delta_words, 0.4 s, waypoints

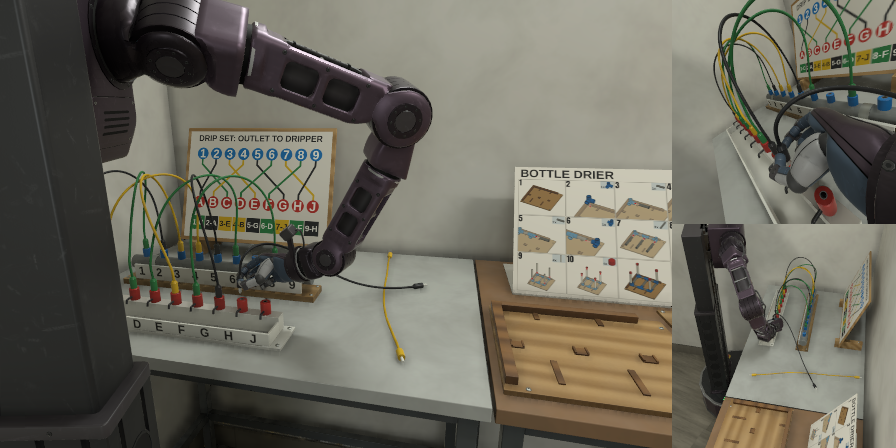R -191 325 757, -84 46 -27, -30 0 95, 3, tips 15 27 90, 16 48 91, 6 38 53, -8 37 47, -18 35 42. Base. Camera 420, 0 27 96, 100 1 0

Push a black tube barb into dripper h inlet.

R right 0 tipaway 0 close 3t500506498i500494496m500500500r500500500l501499501 B500500499
